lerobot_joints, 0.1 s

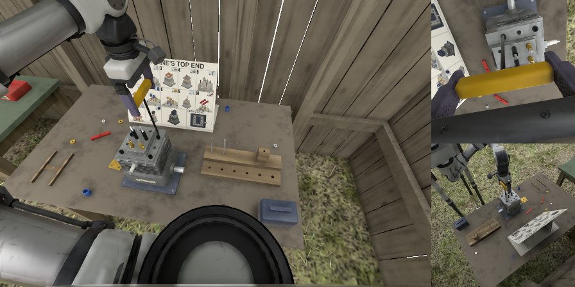R joints -85 112 76 108 64 96 -108, 633 191 363, 0 -1 -100, -99 16 0, 99. Torso joints 662. Base. Head 0 54. Camera 243 0 694, 59 0 -81, 0 -100 0
{"j1.pos": -85.3, "j2.pos": 111.9, "j3.pos": 75.6, "j4.pos": 108.3, "j5.pos": 64.2, "j6.pos": 95.6, "j7.pos": -108.0, "grip.pos": 90, "t1.pos": 661.9, "forward.pos": 0.0, "left.pos": 0.0, "turn_left.pos": 0.0, "pan.pos": 0.0, "tilt.pos": 54.1}

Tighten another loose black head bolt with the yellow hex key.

{"j1.pos": -85.3, "j2.pos": 110.8, "j3.pos": 75.5, "j4.pos": 108.4, "j5.pos": 65.2, "j6.pos": 96.2, "j7.pos": -102.3, "grip.pos": 81, "t1.pos": 661.9, "forward.pos": 0.0, "left.pos": 0.2, "turn_left.pos": 0.0, "pan.pos": 0.0, "tilt.pos": 54.1}
